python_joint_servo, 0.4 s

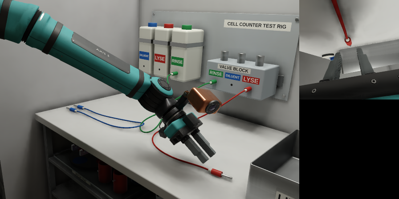R joints 15 3 118 -67 45 99, 674 -310 52, 29 -74 -60, 93 36 0, 34. Camera 167 -813 421, 51 81 -30, 85 -53 3
arm.servo_j([0.257, 0.044, 2.066, -1.164, 0.778, 1.721])
arm.gripper.move(0.034)

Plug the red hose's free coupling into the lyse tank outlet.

arm.servo_j([0.271, 0.091, 2.104, -1.342, 0.755, 1.902])
